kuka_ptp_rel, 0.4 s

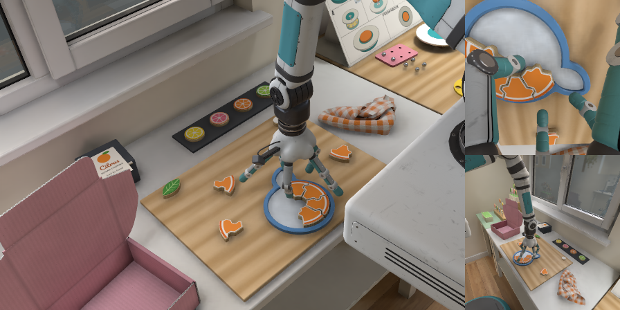R joints 8 58 110 1 12 52, 496 -63 62, 0 0 -100, 49 -87 0, 79, tips 0 -48 146, 112 -36 130, 28 38 147, -28 39 146, -109 -35 133. Torso joints 860. Base. Camera -91 586 926, 58 -47 -66, -69 -72 -10

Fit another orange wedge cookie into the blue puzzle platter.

PTP_REL {A1 -5.81, A2 3.14, A3 -10.96, A4 -0.28, A5 7.86, A6 41.35}
SET_little({little_x -1.2, little_y -0.7, little_z -0.8})
